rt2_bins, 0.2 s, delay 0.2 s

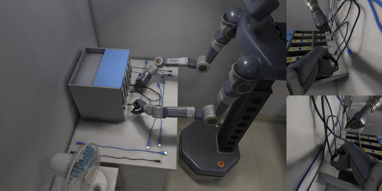R 638 -109 50, 81 2 -59, -1 100 2, 0, tips 15 36 125, 16 58 126, 7 44 64, -10 43 57, -22 41 52. L 614 137 75, 71 9 -70, -17 98 -5, 1, tips 15 -35 124, 16 -57 126, 7 -44 67, -10 -42 60, -22 -40 53. Base. Camera 437 957 1234, 9 -63 -77, -99 -12 -2

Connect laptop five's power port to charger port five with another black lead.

0 130 129 129 126 126 128 255 128 128 128 128 128 128 128 128 128 128 128 128 128 128 128 128 128 128 128 128 128 255 128 128 128 128 128 128 128 128 128 128 128 128 128 128 128 128 128 128
